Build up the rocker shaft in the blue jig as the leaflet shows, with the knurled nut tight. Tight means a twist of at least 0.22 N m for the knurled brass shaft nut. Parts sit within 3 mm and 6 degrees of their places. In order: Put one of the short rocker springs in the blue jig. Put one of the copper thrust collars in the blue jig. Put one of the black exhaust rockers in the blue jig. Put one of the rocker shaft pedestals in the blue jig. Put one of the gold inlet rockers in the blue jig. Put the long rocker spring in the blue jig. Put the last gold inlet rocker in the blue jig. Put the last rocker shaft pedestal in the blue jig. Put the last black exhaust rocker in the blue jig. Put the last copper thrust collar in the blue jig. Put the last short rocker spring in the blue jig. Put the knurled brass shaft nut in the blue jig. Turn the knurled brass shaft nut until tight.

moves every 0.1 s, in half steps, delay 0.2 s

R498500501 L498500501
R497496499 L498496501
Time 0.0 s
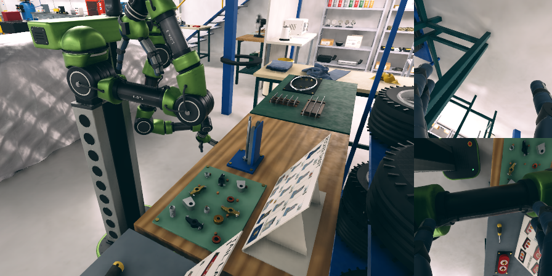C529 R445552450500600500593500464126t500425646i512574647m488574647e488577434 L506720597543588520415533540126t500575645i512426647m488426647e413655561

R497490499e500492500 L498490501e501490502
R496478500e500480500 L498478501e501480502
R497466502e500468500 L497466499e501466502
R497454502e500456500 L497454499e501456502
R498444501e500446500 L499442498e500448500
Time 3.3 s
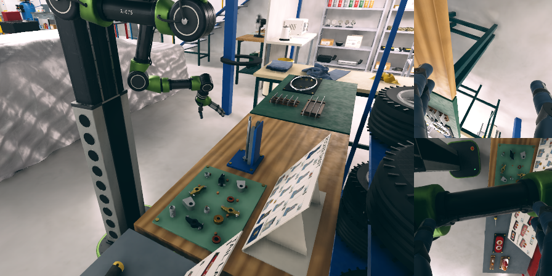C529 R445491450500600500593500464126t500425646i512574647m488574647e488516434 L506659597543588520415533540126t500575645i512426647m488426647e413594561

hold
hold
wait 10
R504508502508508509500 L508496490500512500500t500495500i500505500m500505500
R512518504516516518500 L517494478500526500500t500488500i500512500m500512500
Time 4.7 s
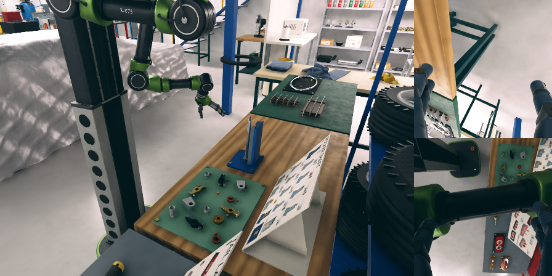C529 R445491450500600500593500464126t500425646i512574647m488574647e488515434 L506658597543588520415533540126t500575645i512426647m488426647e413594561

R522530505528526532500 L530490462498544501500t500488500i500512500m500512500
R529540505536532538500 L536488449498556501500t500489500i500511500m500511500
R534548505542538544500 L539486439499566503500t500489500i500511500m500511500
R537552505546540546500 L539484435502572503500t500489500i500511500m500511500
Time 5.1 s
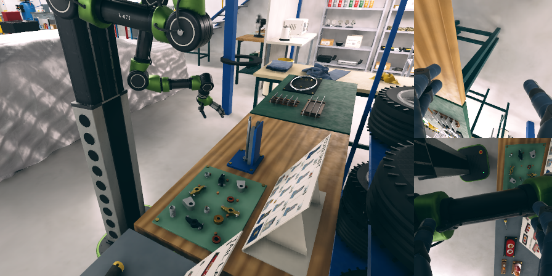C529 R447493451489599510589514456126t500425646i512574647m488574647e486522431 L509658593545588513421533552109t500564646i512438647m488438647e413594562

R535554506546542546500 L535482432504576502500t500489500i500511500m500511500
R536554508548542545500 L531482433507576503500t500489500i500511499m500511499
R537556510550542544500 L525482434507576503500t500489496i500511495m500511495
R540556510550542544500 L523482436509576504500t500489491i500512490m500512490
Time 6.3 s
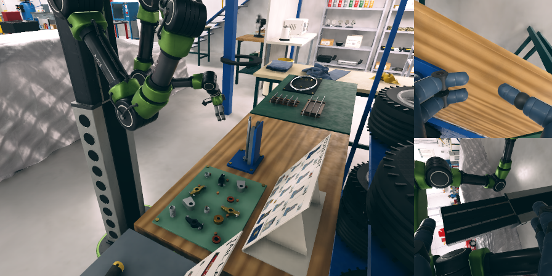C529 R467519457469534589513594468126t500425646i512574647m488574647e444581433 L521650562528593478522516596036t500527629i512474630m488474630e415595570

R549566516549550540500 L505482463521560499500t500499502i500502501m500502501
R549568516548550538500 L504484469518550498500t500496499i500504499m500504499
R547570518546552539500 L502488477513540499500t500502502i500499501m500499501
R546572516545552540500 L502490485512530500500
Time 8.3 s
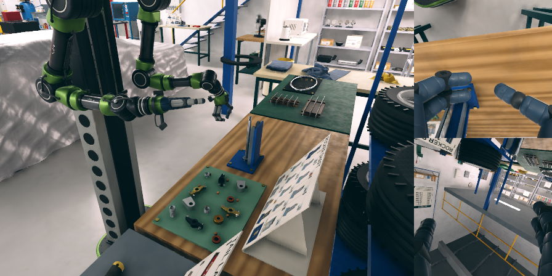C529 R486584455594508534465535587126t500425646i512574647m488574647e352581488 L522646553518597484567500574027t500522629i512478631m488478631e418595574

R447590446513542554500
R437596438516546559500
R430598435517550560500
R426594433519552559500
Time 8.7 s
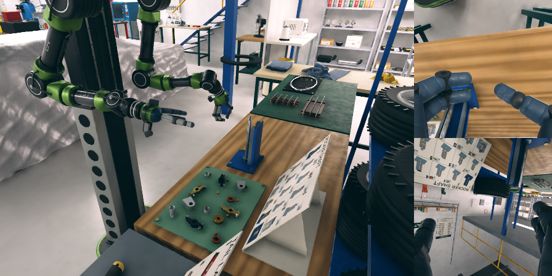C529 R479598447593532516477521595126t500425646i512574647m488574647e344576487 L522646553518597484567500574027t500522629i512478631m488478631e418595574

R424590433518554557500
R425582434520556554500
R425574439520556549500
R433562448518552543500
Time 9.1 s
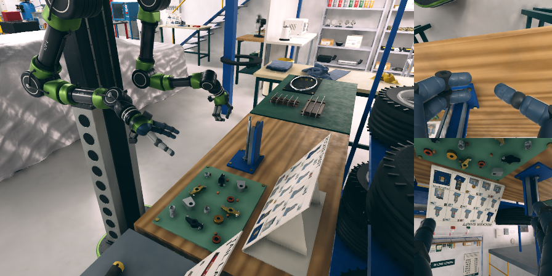C529 R467614436580559496500508600126t500425646i512574647m488574647e342575486 L522646553518597484567500574027t500522629i512478631m488478631e418595574

R441552457515546535500
R453538468511538529500
R466528477510530522500
R479516485507520515500
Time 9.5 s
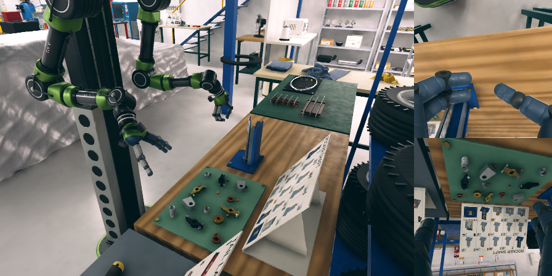C529 R456624428562577483526501597126t500425646i512574647m488574647e345578485 L522646553518597484567500574027t500522629i512478631m488478631e418595574

hold
hold
hold
hold
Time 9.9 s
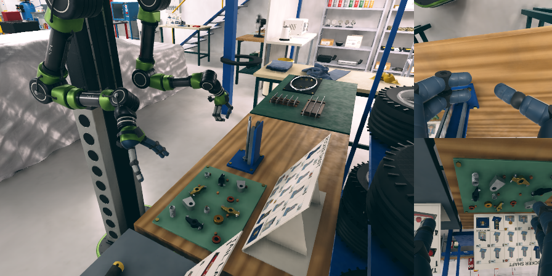C529 R453627425554582480536500593126t500425646i512574647m488574647e349580484 L522646553518597484567500574027t500522629i512478631m488478631e418595574

hold
B500494498
B499482494
B499469489
B498458484
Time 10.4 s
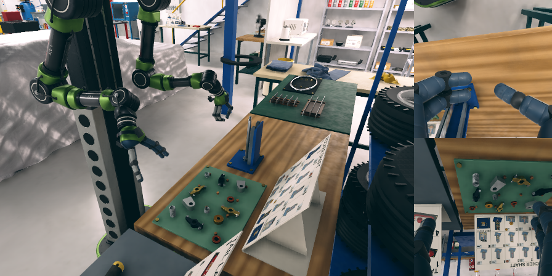C529 R452627425553582479536500593126t500425646i512574647m488574647e349581483 L522646552517597483567501574027t500522629i512478631m488478631e418595573

B498450481
B497443479
B497439478
B496438477
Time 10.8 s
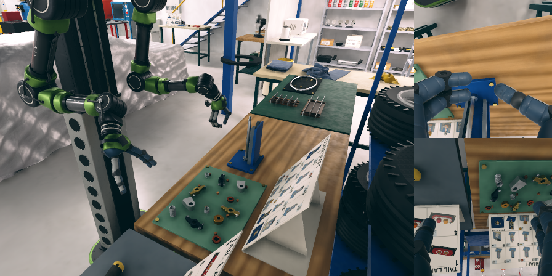C529 R442627408552582477540500591126t500425646i512574647m488574647e341581472 L516646532517597483570501571027t500522629i512478631m488478631e413595558

B497441478
B497446480
B498454483
B498463486
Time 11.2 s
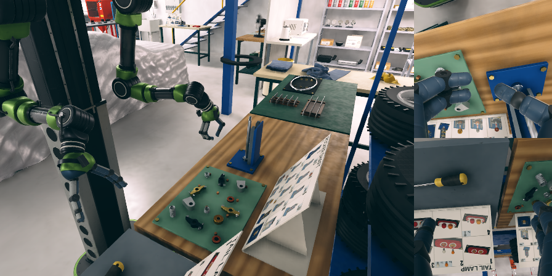C529 R423627381551582474546499589126t500425646i512574647m488574647e326581452 L506646500516597482575500566027t500522629i512478631m488478631e405595533

B499475490
B499487495
hold
hold
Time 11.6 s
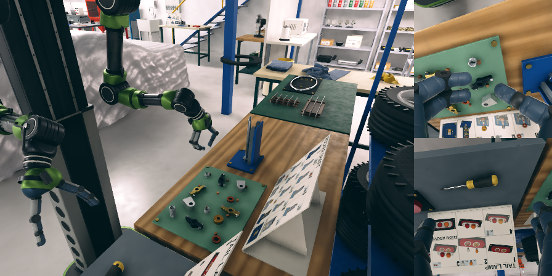C529 R409627365550582472550499587126t500425646i512574647m488574647e316581440 L497645481515597482578500563027t500522629i512478631m488478631e398595518

hold
hold
hold
L499504477504484502500
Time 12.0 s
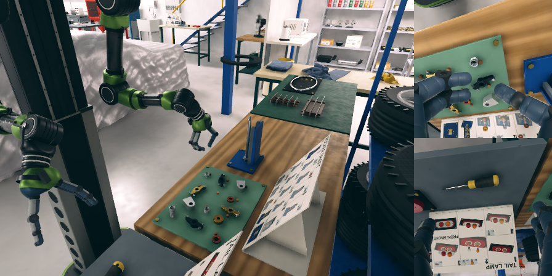C529 R410627366550582471550500587126t500425646i512574647m488574647e316581439 L498646481515597481578501563027t500522629i512478631m488478631e398595518

L501514459507468505500
L506532447508446509500
L509548447509430513500
L508560455510420515500
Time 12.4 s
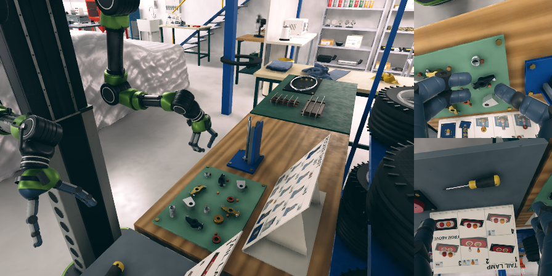C529 R409627365550582472550500587126t500425646i512574647m488574647e316581440 L497647479515597483574500568027t500522629i512478631m488478631e401596517

L506566465510418518500
L503566476510424518500
L501564486506434516500
L499558493505452512500
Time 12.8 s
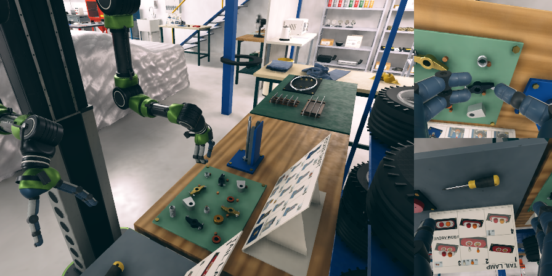C529 R409627365550582472550500587126t500425646i512574647m488574647e316581439 L499655471512599494542501591027t500522629i512478631m488478631e415598510

L499550499502468509500
L499534501
hold
hold
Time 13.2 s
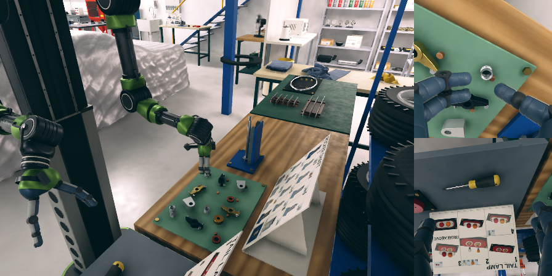C529 R409627365550582472550500587126t500425646i512574647m488574647e316581439 L499665469506600500512499599027t500522629i512478631m488478631e425598503

hold
hold
hold
hold
hold
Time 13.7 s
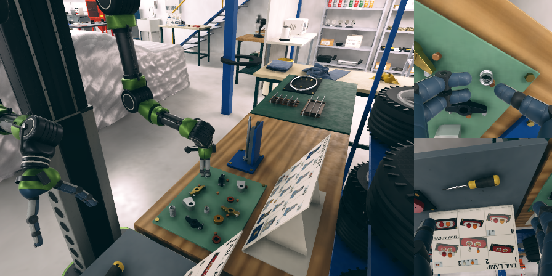C529 R409627365550582472550500587126t500425646i512574647m488574647e316581439 L499667470505600500509499600027t500522629i512478631m488478631e426598502

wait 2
L500510506
L501520507
L501528510
L504528510
L501524510
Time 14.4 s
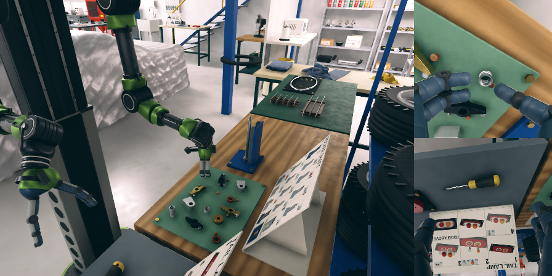C529 R409627365550582472550500587126t500425646i512574647m488574647e316581439 L499669470505600500509499600027t500522629i512478631m488478631e426598503

L501520504t500496500i500504500m500504500
Lt500495500i500505500m500505500
L499508501t500495500i500505500m500505500
Lt500495500i500505500m500505500
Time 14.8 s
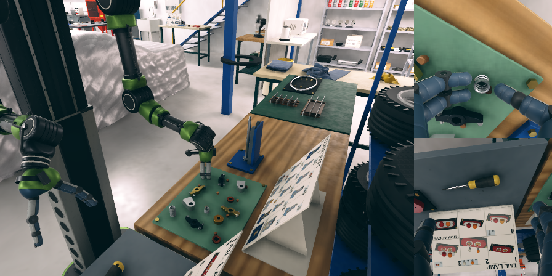C529 R409627365550582472550500587126t500425646i512574647m488574647e316581439 L499673471505600500509499600026t500522629i512479631m488479631e426598502

Lt500495500i500505500m500505500
Lt500495500i500505500m500505500
Lt500499500i500501500m500501500
Lt500498498i500502499m500501499
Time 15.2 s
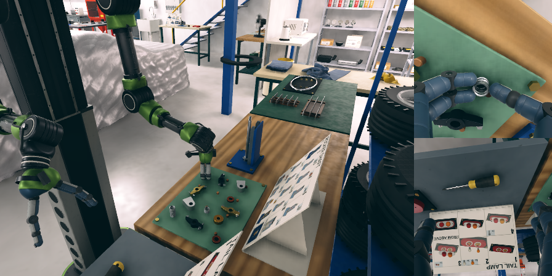C529 R409627365550582472550500587126t500425646i512574647m488574647e316581439 L499674471505600500509499600014t500516630i512485631m488485631e426598502

Lt500496497i500503498m500503498
Lt500494496i500504497m500504497
L500496500t500495497
L500472500500502500500i500505498m500505498
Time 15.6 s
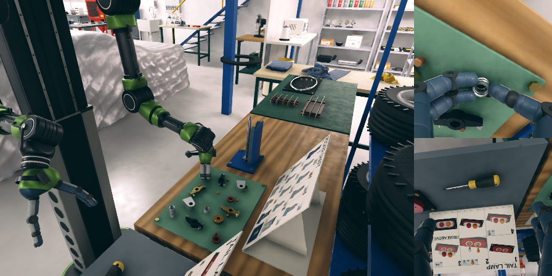C529 R409627365550582472550500587126t500425646i512574647m488574647e316581439 L499674471505600500509499600013t500515629i512485631m488485631e426598502

L503444503500504500500
L515410511500510500500
L531386523500518500500
L549370534500526500500
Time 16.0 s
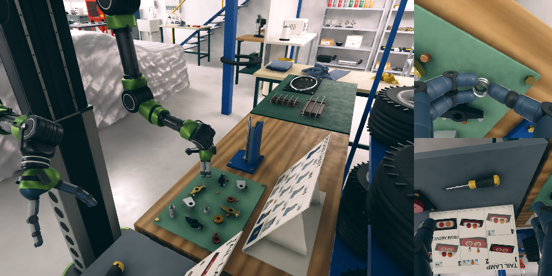C529 R409627365550582472550500587126t500425646i512574647m488574647e316581439 L499669471505600500510499599012t500514628i512486631m488485631e426598503

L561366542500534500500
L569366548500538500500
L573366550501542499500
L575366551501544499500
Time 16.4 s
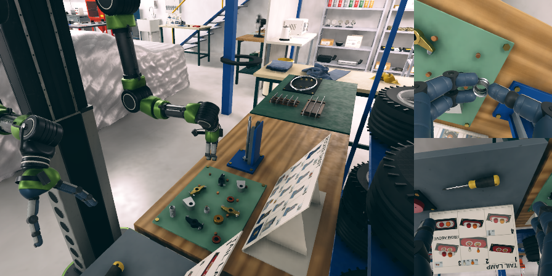C529 R409627365550582472550500587126t500425646i512574647m488574647e316581439 L507649476505600499525500597012t500514628i512486631m488485631e425598504

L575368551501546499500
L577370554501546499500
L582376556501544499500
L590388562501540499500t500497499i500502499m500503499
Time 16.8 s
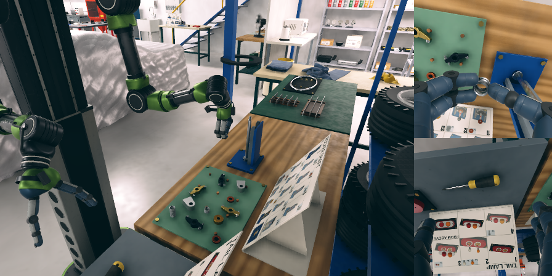C529 R409627365550582472550500587126t500425646i512574647m488574647e316581440 L519629484504600497547500588008t500513628i512488630m488487630e431597502

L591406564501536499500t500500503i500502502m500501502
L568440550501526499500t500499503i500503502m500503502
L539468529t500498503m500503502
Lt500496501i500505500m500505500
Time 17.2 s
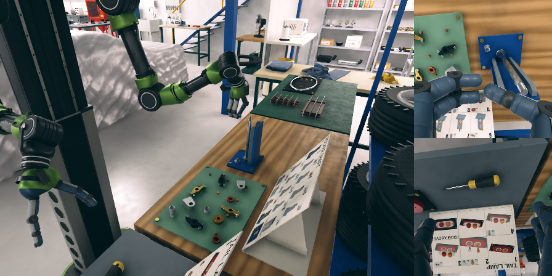C529 R409627365550582472550500587126t500425646i512574647m488574647e316581440 L533612493504600497565500576002t500510628i512491630m488490630e443595501

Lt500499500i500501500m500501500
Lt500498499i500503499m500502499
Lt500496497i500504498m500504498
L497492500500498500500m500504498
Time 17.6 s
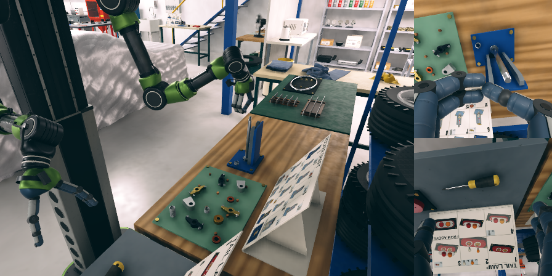C529 R410627365550582472550500587126t500425646i512574647m488574647e316581440 L536609496504600497568500573000t500507629i512494631m488494631e448593501

L496474498500492500500t500503499i500497499m500497499
L495474497500486500500t500512501i500487501m500488501
L490520495500476500500t500515502i500484501m500484501
L489580494500466500500t500514502i500485501m500486501
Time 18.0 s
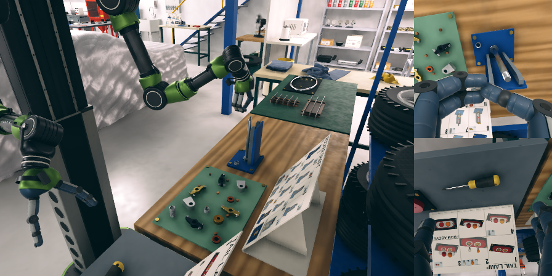C529 R410627365550582472550500587126t500425646i512574647m488574647e316581439 L536607496504600497567500575000t500507628i512495629m488495629e448593501

L486628493500456500500
L485652492500452500500t500504500i500496500
L486658493499448499500
L488660495499448499500
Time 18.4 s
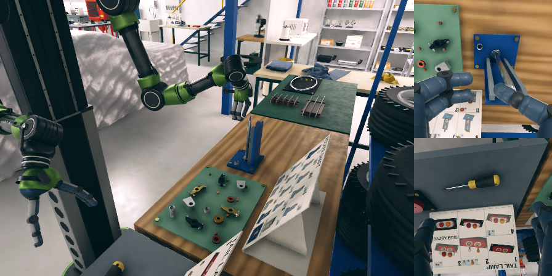C529 R409627365550582472550500587126t500425646i512574647m488574647e316581439 L535619494504600498552500586025t500522630i512479631m488480630e446594501

L490658495499450499500
L492650497500456500500
L493634498500464500500
L494612500500472500500
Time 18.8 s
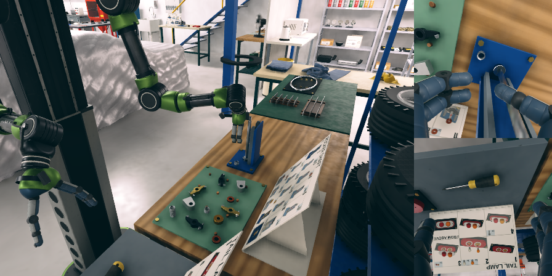C529 R409627365550582472550500587126t500425646i512574647m488574647e316581439 L534645493505600499526500597027t500523630i512479631m488479630e443595501

L494588500499482499500
L496564501499488499500
L497538500
hold
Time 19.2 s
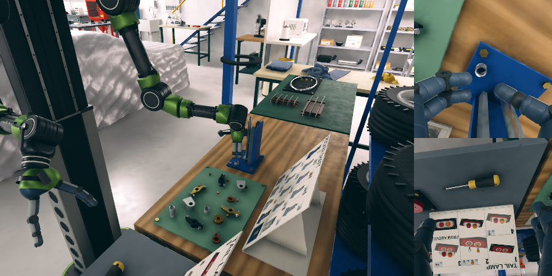C529 R410627365550582472550500587126t500425646i512574647m488574647e316581439 L533663493505600499512500599027t500523630i512479631m488479630e446594500

hold
hold
hold
hold
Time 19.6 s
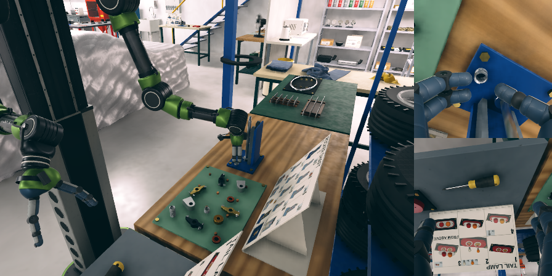C529 R410627365550582472550500587126t500425646i512574647m488574647e316581439 L533666493505600499510500600027t500523630i512479631m488479630e447593499

hold
L496498501
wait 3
L499508499
L499520499
L500528497
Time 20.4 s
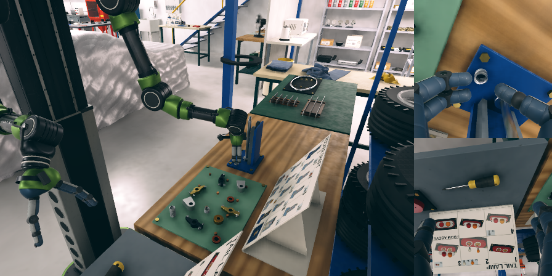C529 R409627365550582472550500587126t500425646i512574647m488574647e316581439 L533666493505600499510500600027t500523630i512479631m488479630e447593500

L499530499
L499526499
L497520500t500496500i500504500m500504500
L500512500t500495500i500505500m500505500
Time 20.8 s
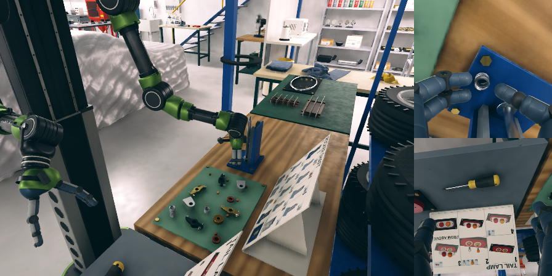C529 R410627365550582472550500587126t500425646i512574647m488574647e316581439 L533670493505600499510500600027t500523630i512479631m488479630e448593499

L499508501t500495500i500505500
Lt500495500i500505500m500505500
Lt500495500i500505500m500505500
Lt500495500i500505500m500505500
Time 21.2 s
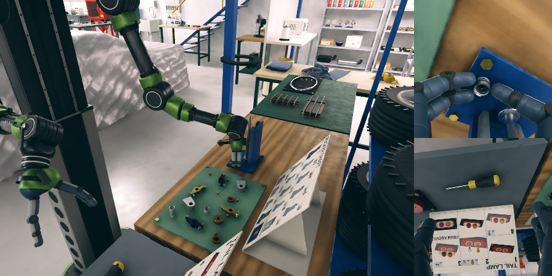C529 R410627365550582472550500587126t500425646i512574647m488574647e316581439 L533673493505600499510500600018t500518629i512483631m488483630e449593499

Lt500501500i500505500m500499500
Lt500498498i500501499m500501499
Lt500496497i500502498m500503498
Lt500495497
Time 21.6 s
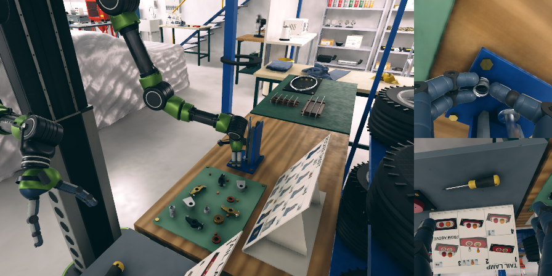C529 R409627365550582472550500587126t500425646i512574647m488574647e316581439 L533673493505600499510500600013t500516630i512487631m488485631e449593499

L499494501
L497468500500502500500
L497434500501504499500t500497499
L497392500501516499500
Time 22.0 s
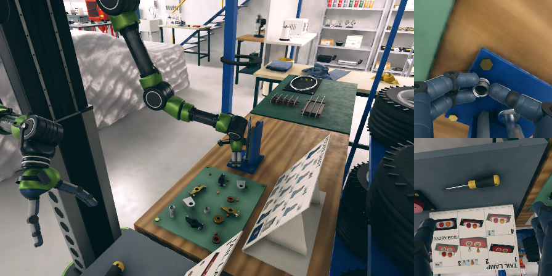C529 R410627365550582472550500587126t500425646i512574647m488574647e316581439 L533673493505600499510500600012t500515629i512486631m488485631e449593499

L497360500500530500500
L494338500500542500500t500496498i500503498m500504498
L494328500500552500500i500504498m500505498
L494324500501558501500
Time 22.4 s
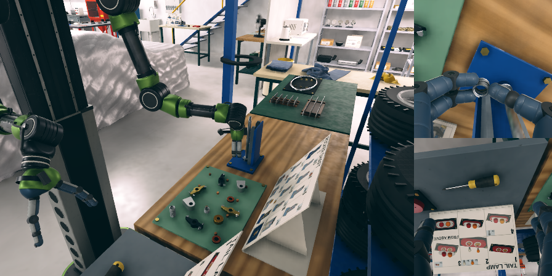C529 R410627365550582472550500587126t500425646i512574647m488574647e316581439 L533656492506600499519500598012t500515629i512486631m488485631e445594500

L496322501501562501500
L505326509501560501500
L522336518500556500500
L545372535500548500500
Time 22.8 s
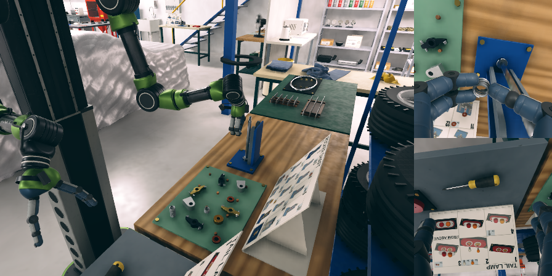C529 R409627365550582472550500587126t500425646i512574647m488574647e316581439 L533629492505600497548500588012t500515628i512487630m488485631e441595501

L562414549501538499500
L565456549501526499500
L557480543
L536494529
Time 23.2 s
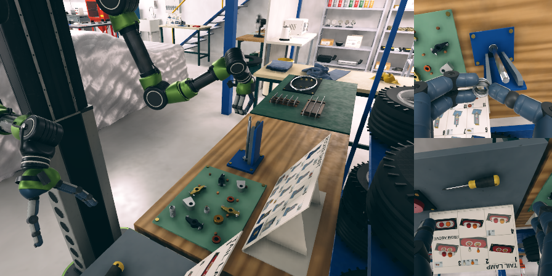C529 R409627365550582472550500587126t500425646i512574647m488574647e316581439 L540610497504600496569500573012t500515628i512487630m488485631e449593501

hold
hold
hold
L497498500
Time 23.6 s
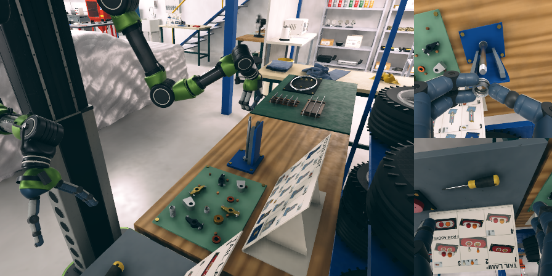C529 R410627365550582472550500587126t500425646i512574647m488574647e316581440 L546609502504600496572500570012t500515628i512487630m488485631e454591502

hold
L499502501
L499514501
L497530500
L496540501
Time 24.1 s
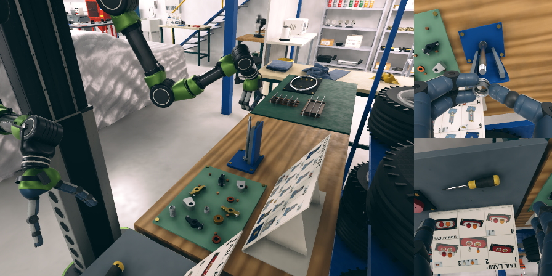C529 R410627365550582472550500587126t500425646i512574647m488574647e316581439 L546609502504600496572500570012t500515628i512487630m488485631e454591503

L496542501
L496540501
L497538500
L497536500497500497500
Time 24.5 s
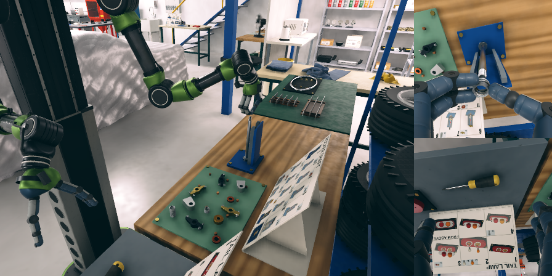C529 R410627365550582472550500587126t500425646i512574647m488574647e316581439 L546614502504600496571500570012t500515628i512487630m488485631e452592503

L497532500495500494500
L499530501492500494500t500497500m500505497
L499526501489500491500
L499528501488500489500
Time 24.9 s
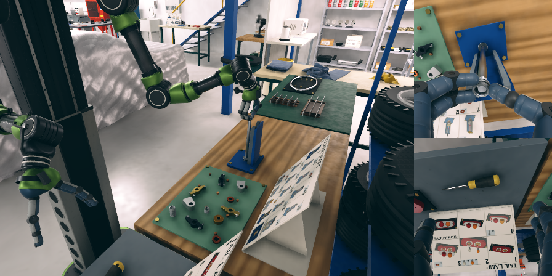C529 R410627365550582472550500587126t500425646i512574647m488574647e316581439 L546620502505600495572500570011t500515628i512487630m488485631e450593503

L497532500488500487500
L499538499485500484500i500503498
L499546499480500480500t500497499m500504498
L500564500479500479500
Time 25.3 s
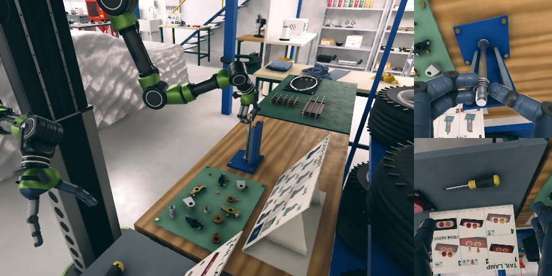C529 R409627365550582472550500587126t500425646i512574647m488574647e316581439 L546625502510599490572500570012t500515630i512486630m488486630e446594505

L500580500479500479500t500497498
L499600499485500484500m500503498
L499616499491500490500
L499626499t500496498i500505498m500504498
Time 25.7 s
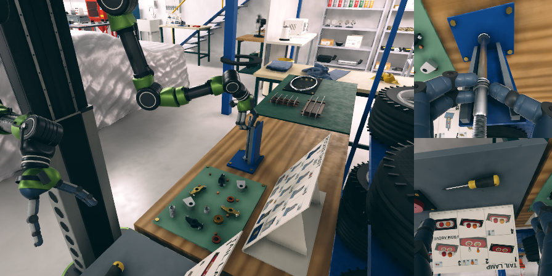C529 R409627365550582472550500587126t500425646i512574647m488574647e316581439 L546634502520596479572500570013t500515630i512485630m488486630e438596506

L499626499t500496499m500503498
L499616499t500497499i500505498
L497602500
L499580499t500496498
